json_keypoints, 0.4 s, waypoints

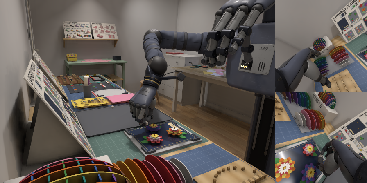R 576 -77 56, -1 0 -100, 88 47 0, 2, tips 18 34 106, 18 58 108, 6 44 67, -10 41 60, -21 40 55. L 563 206 315, 0 0 -100, -100 0 0, 96, tips 15 12 123, 21 -106 124, 4 -106 125, -13 -107 122, -28 -104 102. Base. Camera 896 445 345, -46 -85 -26, -88 48 2
{"right": {"points": [576.4, -77.6, 176.3, 566.0, -82.7, 56.3, 585.6, -72.3, 56.3], "thumb": [17.7, 33.7, 105.9], "index": [18.4, 57.6, 108.0], "middle": [6.2, 44.2, 67.2], "ring": [-9.7, 41.4, 60.3], "little": [-21.1, 40.4, 54.5]}, "left": {"points": [563.3, 206.0, 434.9, 505.2, 206.1, 314.9, 621.2, 206.1, 314.8], "thumb": [15.0, 12.0, 123.1], "index": [21.1, -105.7, 124.2], "middle": [4.0, -106.2, 125.3], "ring": [-12.6, -106.9, 121.5], "little": [-28.2, -104.4, 102.2]}, "base": [0.0, 0.0, 0.000]}

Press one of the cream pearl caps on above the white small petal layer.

{"right": {"points": [570.6, -29.3, 167.2, 561.4, -33.6, 47.2, 579.0, -24.2, 47.2], "thumb": [17.2, 34.2, 105.6], "index": [19.3, 55.3, 106.6], "middle": [6.2, 44.3, 67.5], "ring": [-9.9, 41.9, 60.2], "little": [-20.7, 40.4, 54.6]}, "left": {"points": [563.5, 206.1, 434.7, 505.5, 206.1, 314.7, 621.5, 206.1, 314.7]}, "base": [0.3, 0.0, 0.001]}
